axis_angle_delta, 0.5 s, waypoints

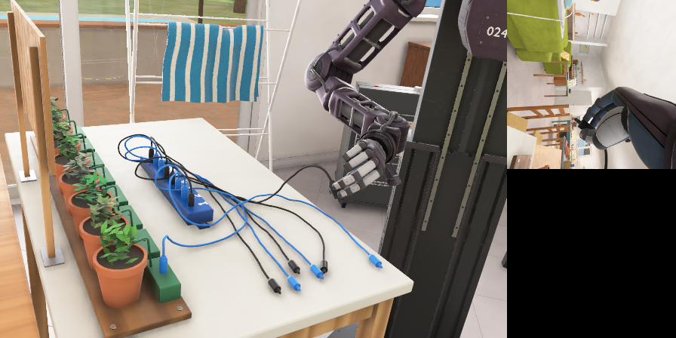R 414 -255 201, 59 -65 -48, 80 39 46, 8, tips 12 29 104, 19 50 105, 4 49 105, -9 36 47, -18 35 42. Base. Camera 1147 -227 536, -89 -21 -40, -27 96 9

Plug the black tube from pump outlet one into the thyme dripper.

position: 2.2 -5.0 0.1; rotation: -0.86 0.15 0.49 21.4; gripper: 0.0; thumb: 0.2 2.4 -1.0; index: -0.2 -1.1 -0.4; middle: 0.0 -1.1 -0.6; ring: 0.0 0.0 0.0; little: 0.0 0.0 0.0
base: 0.0 0.0 0.0
